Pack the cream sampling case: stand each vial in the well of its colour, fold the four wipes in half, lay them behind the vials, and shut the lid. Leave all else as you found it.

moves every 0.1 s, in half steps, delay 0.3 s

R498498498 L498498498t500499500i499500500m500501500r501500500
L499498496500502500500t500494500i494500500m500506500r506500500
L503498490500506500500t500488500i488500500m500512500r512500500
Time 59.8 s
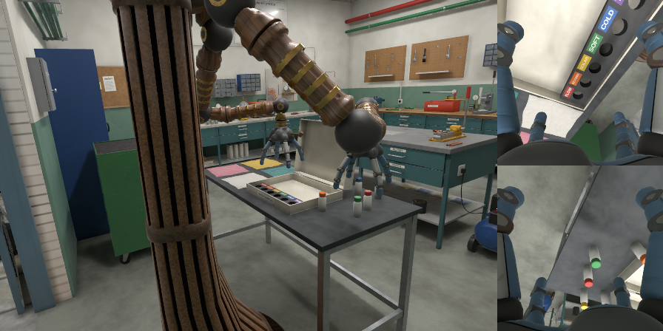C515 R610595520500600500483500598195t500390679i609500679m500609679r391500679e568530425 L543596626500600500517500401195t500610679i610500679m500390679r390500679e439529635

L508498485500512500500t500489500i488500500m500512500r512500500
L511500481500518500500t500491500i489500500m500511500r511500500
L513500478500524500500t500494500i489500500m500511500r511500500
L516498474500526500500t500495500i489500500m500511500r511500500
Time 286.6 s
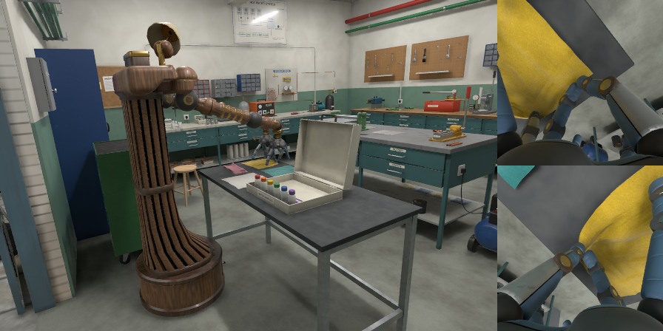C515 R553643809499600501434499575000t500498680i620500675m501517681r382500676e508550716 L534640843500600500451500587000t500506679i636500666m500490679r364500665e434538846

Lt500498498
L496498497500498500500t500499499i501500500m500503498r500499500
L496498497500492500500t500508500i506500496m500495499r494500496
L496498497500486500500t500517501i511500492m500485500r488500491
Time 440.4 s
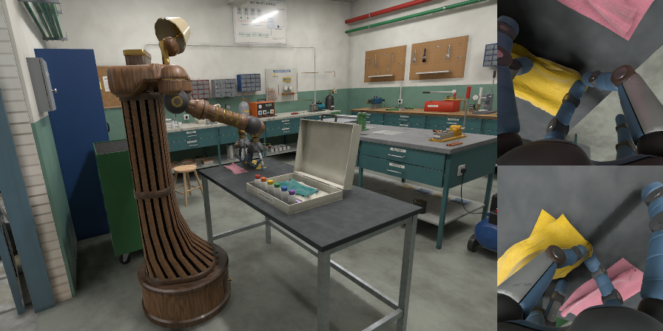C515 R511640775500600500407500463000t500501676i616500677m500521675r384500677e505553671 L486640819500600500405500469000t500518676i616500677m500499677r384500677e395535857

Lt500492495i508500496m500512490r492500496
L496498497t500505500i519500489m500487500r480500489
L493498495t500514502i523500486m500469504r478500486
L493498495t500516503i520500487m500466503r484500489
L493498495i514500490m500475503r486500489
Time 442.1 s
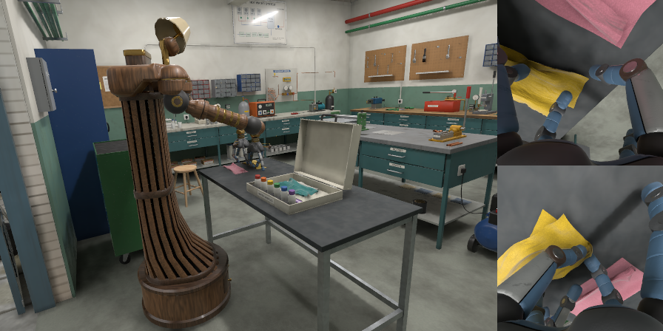C515 R511640775500600500407500463000t500501676i616500677m500521675r384500677e505553672 L483640817500600500405500469046t500533679i641500662m500467679r354500657e393535857

L508476503
L511480506i504500497
L513486506
L513492506
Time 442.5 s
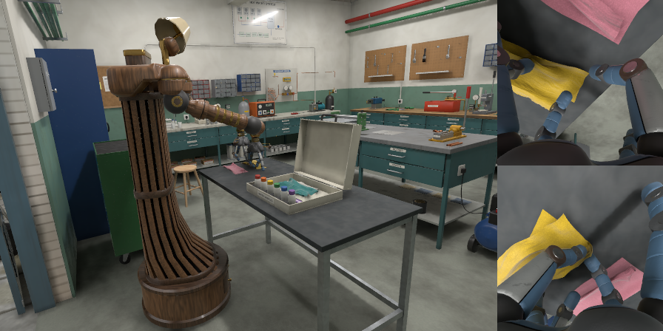C515 R510640775500600500407500463000t500501676i616500677m500521675r384500677e505553672 L484635818500600500405500469046t500533679i638500664m500467679r354500657e393533858

L508494503i505500496
Li505500496
hold
L498498498
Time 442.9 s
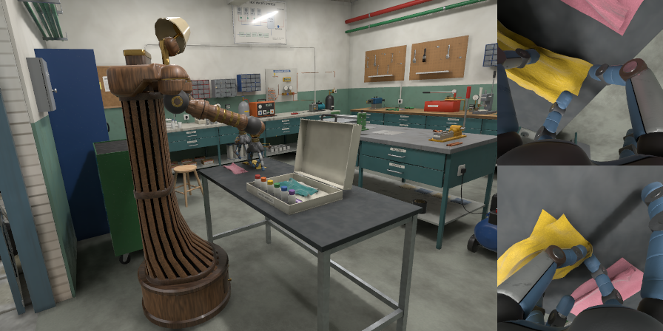C515 R511640775500600500407500463000t500501676i616500677m500521675r384500677e505553672 L487633820500600500405500469046t500533679i641500662m500467679r354500657e395532858

Li502500498
Lt500502500m500498500
L500502498e510500500
L502506498i503500497e512500500
L504512499
L506516501
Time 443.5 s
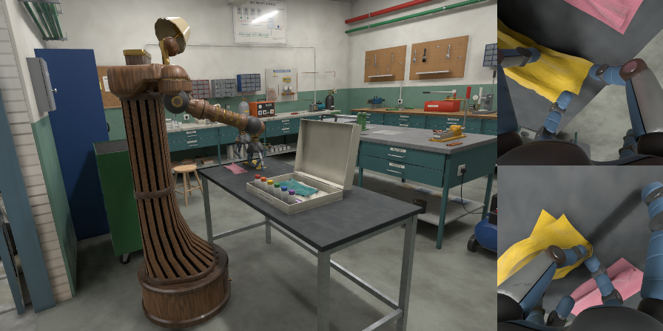C515 R511640775500600500407500463000t500501676i616500677m500521675r384500677e505553672 L487633820500600500405500469048t500533679i644500660m500466679r354500657e395531858

L506520501
L504524501
L502524498i502499498
L500520498
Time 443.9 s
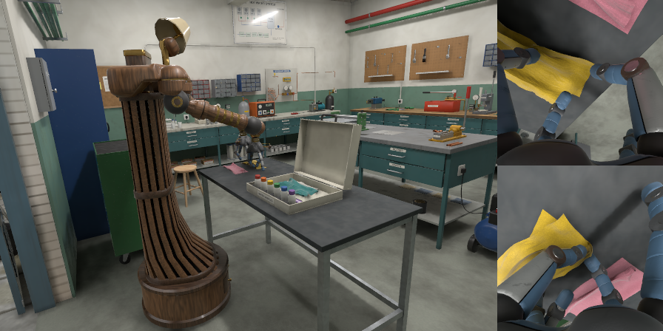C515 R511640775500600500407500463000t500501676i616500677m500521675r384500677e505553672 L488636820500600500405500469050t500534679i644500660m500465679r354500657e397533858

L498514498i503499497
L498510498
hold
R498498498500498498500 Li504499496
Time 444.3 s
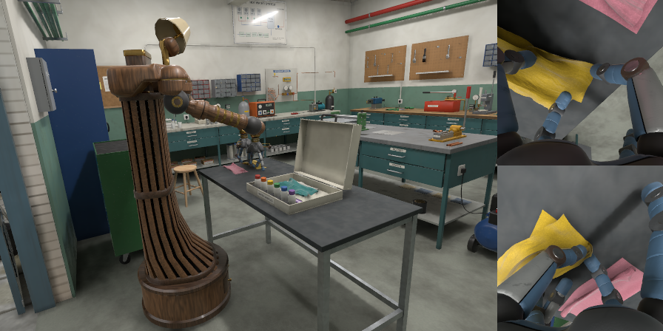C515 R511641775500600500407500463000t500501676i616500677m500521675r384499677e505553672 L489641820500600500405500469050t500534679i643500660m500465679r354500657e397536857

Li505499495
hold
Li506499494
L498500498
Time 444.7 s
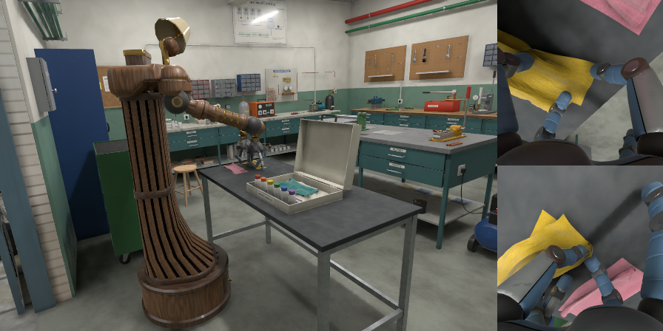C515 R511641775500600500407500463000t500501676i616500677m500521675r384499677e505553672 L489643820500600500405500469050t500534679i643500660m500465679r354500657e397537857

Li506499493
L500500498i506500493
L500502498i506500493
Li507500492
Li507499492
Lt500501500i508499491
Li510499488
Li511500487m501500500
Li509500489
R496498499 Lt500498501i502500497m501502501
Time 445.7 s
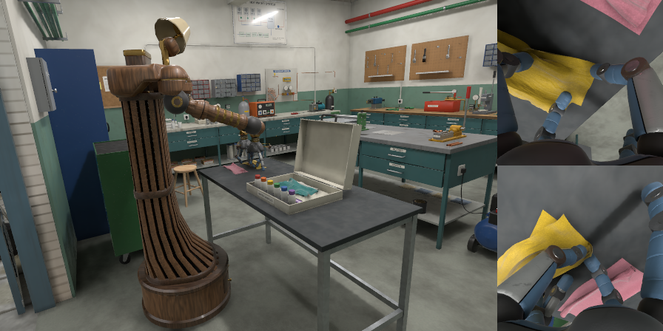C515 R511640775500600500407500463000t500501676i616500677m500521675r385499678e505553672 L489643820500600500405500469050t500535679i646500657m500465679r354500657e397537857

Lt500496500i497500502m500504500
Li497500503
Lt500494500m500506500
Lt500499500m500505500
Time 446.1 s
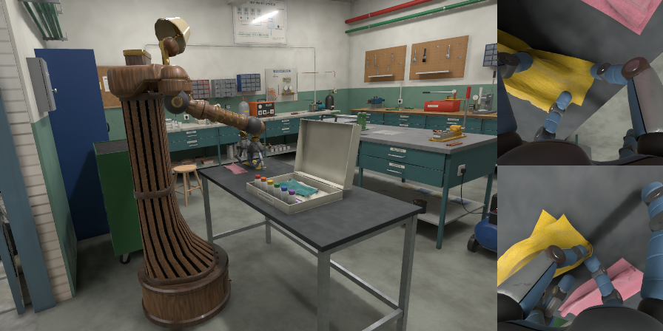C515 R511640775500600500407500463000t500501676i616500677m500521675r385499678e505553671 L489643820500600500405500469049t500535679i648501655m500466679r354500657e398537857

Li502499498m500505500
Lm500506500
Lm500505500
Lm500506500
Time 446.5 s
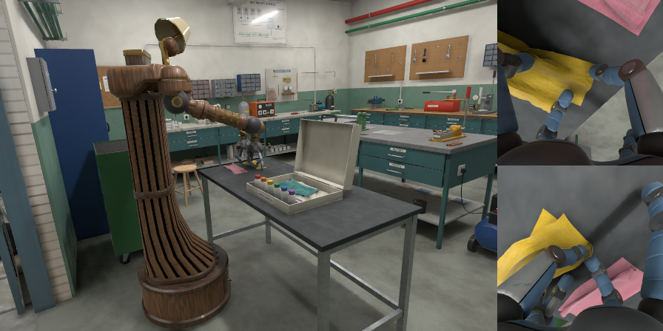C515 R510640775500600500407500463000t500501676i616500677m500521675r385499678e505553672 L489643820500600500405500469042t500532680i644501660m500471679r354500657e398537857

Lm500506499
L498500498m500506499
Lm500506499
L500502498m500505500
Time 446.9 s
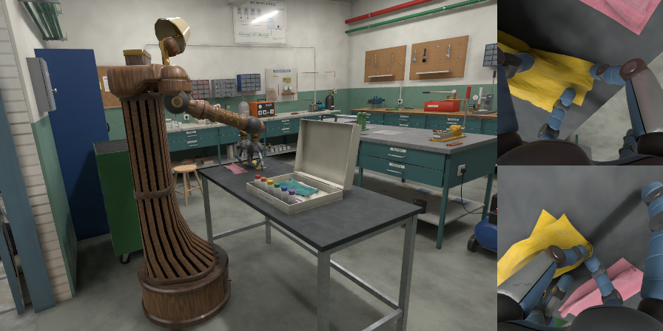C515 R510640775500600500407500463000t500501676i616500677m500521675r385499678e505553672 L489643820500600500405500469036t500533679i643501660m500477679r354500657e398537857

Lm500505500
Lm500505500
Lm500506500
Lm500506500
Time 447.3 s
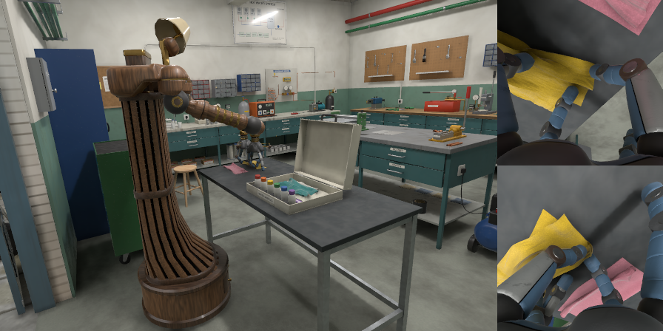C515 R510640775500600500407500463000t500501676i616500677m500521675r385499678e505553672 L489643820500600500405500469031t500533679i643501660m500482679r354500657e398537857

Lm500506499
Lm500507499
Lt500494498m500508496r501500501
L498500498t500486494i499499500m500517489r504500503
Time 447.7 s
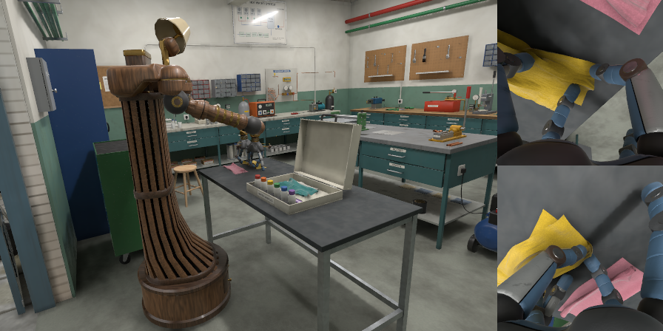C515 R511640775500600500407500463000t500501676i616500677m500521675r385499678e505553672 L489643820500600500405500470026t500533679i643501660m500488680r354500657e398537857

Lt500478490i495499504m500526481r508500507
L500502500t500482491i492500506m500522483r508500507
Li493500505m500516488r508500506
Li495500504r508500506
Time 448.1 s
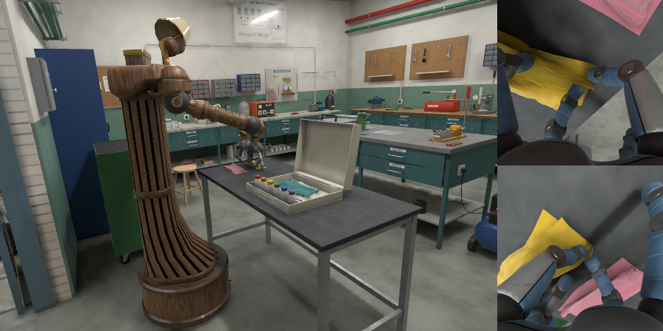C515 R510641775500600500407500463000t500501676i616500677m500521675r385499678e505553672 L489643820500600500405500469004t500524676i641500662m500500673r357500660e398537857

L498500498i498499501r508500506
Li500499500r508500505
hold
R498498498 L498500498i497499502r503500502
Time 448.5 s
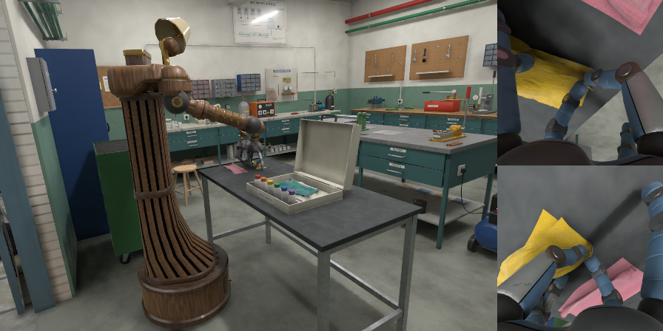C515 R510640775500600499407500463000t500501676i616500677m500521675r384499677e505553672 L489643820500600500405500469000t500521675i630501671m500502672r366500667e397538857

Li498499501r505500503
hold
Li499499501r503500501
Li497499501r501500500
Li497499501r502500501
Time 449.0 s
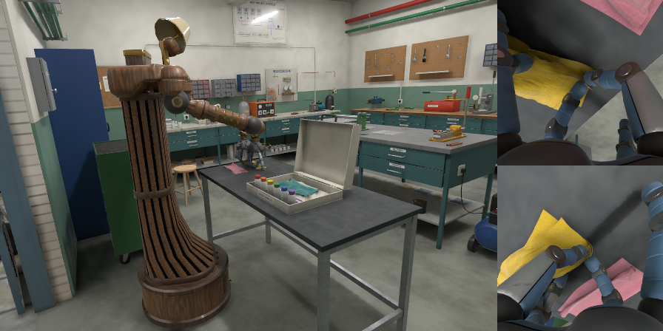C515 R511640775500600500407500463000t500501676i616500677m500521675r385499678e505553672 L489644820500600500405500469000t500521675i628501672m500502672r373500672e397538857

Li499499501r504500502
Li496499502
R498500498500504500500 L500492498502502502500i496499502
R500498498500508500500 L500482498502506502500i502499499r502500501
R506486499 L502468500r502500501
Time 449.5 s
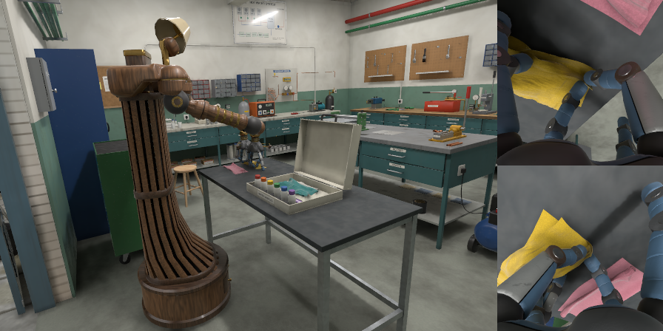C515 R511640775500600500407500463000t500501676i616500677m500521675r385499678e505553672 L489644820500600500405500469000t500521675i625501673m500502672r378500675e397538857

R510468500 L500456502t500494497m500509494r503500501
R510452500500498500500 L500446500500498500500t500499500m500502499
R508444499500496500500 L502442498500496500500e505468505
R507442497500496500500 L501440496r502500500e505466505
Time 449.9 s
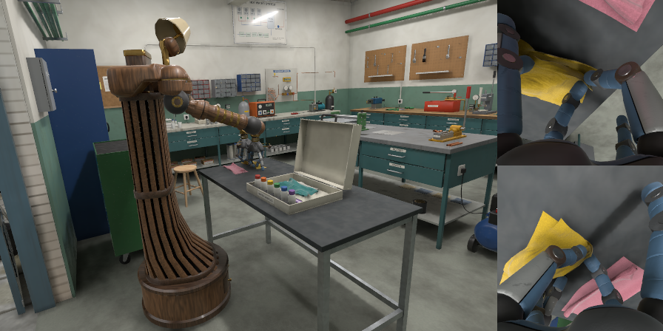C515 R511640775500600500406500466000t500501676i616500677m500521675r384500677e505553672 L490640820500600500404500472000t500521675i623500675m500502672r381500676e398536857

R505442493500496500500 L501440492500498500500r501500500e501470504
R504442488 L500442488t500496498m500504497e506472503
R504442484 L500442484500498500500t500497499m500503499e510474501
R507442479500498500500 L503444478m500504498e512472502
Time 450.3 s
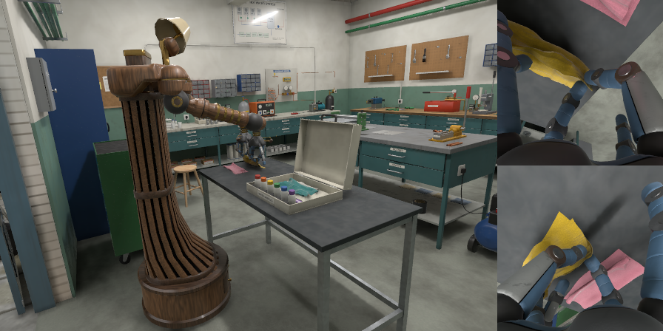C515 R514628776500600500407500464000t500501676i616500677m500521675r384500677e507548671 L490628821500600500405500470001t500522676i627500672m500502673r384500677e398528858

R508448475 L506448473500498500500m500503498
R511456465 L511456465m500504498
R515462456e517482466 L515464456
R516470450e518482462 L517470452
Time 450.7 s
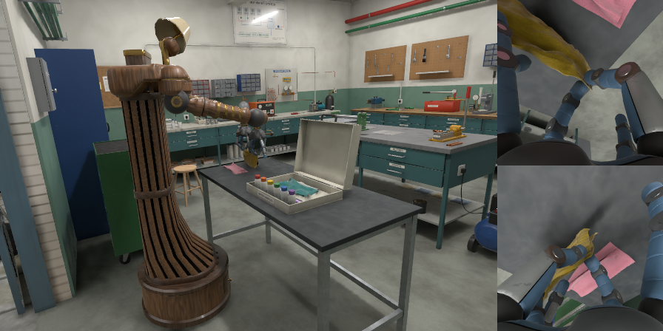C515 R515616773501600500407501462000t500501676i616500677m500521675r384500677e511542668 L490615817500600500405500469000t500522676i627500672m500502673r385500677e398521859

R518476448 L518474448t500496498
R518480448 L520478446
R518482446 L520484446
R520486444 L520488446e552498490
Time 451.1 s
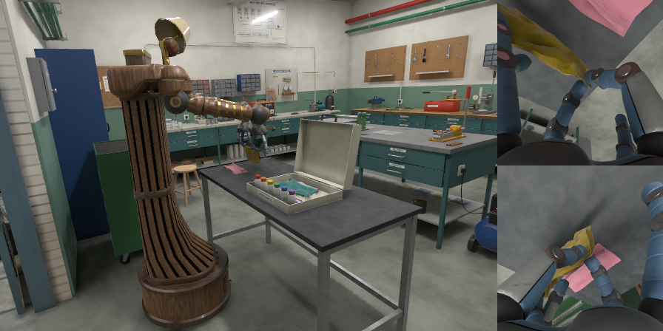C515 R518608764501600500407501462000t500501676i616500677m500521675r384500677e515538659 L494607809500600501405500468000t500523676i627500672m500503673r385500677e405518859

R520488444 L520488444e557496486
R520490444 L520490444
R520492446 L520492444t500495498m500505497
R518494450 L518494448t500496498m500504498
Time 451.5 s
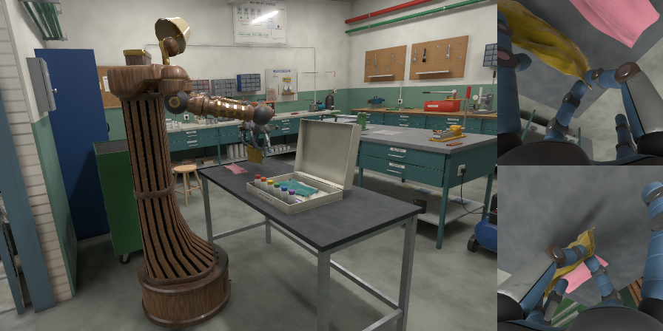C515 R523604752500600500407501462000t500501676i616500677m500521675r384500677e517537648 L498604797500600501405500468000t500522676i627500672m500503673r385500677e415517857

R515496456e503498466 L515496456
R511498467e502496474 L511498467
R508498477 L508498477t500495498
hold
